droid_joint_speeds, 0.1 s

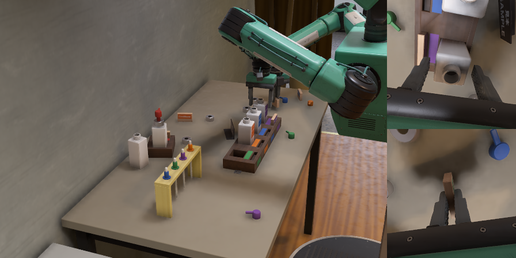R joints 105 66 -121 121 -94 72 -81, 468 -336 46, 0 0 -100, -70 -71 -1, 10. L joints 115 -3 -117 99 -66 61 2, 462 -114 111, 0 1 -100, 100 6 0, 67. Torso joints 573. Base. Camera -104 1645 867, 40 -81 -43, -90 -43 -3

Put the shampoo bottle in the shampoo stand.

[0.26, -0.28, 0.32, 0.19, 0.41, 0.41, 0.62, 1.00, 0.27, 0.27, 0.18, 0.04, 0.27, 0.26, 0.18, 0.39, 0.000, 0.000, 0.000, 0.00]
